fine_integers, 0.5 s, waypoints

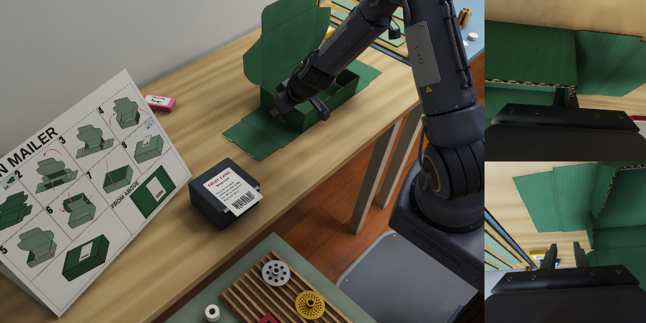R 557 -155 107, 45 0 -89, 0 100 0, 32. L 551 148 22, 52 0 -86, 0 100 0, 2. Base. Camera -30 830 808, 49 -46 -74, -69 -72 0
55697,-15465,10749,38,26765,1,3211,55139,14789,2185,-47,25997,-1,235,0,0,0

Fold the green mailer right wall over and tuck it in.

54567,-27178,9186,-16,27073,-12,6811,55090,14962,1917,-264,25981,-825,7,6,-5,-1
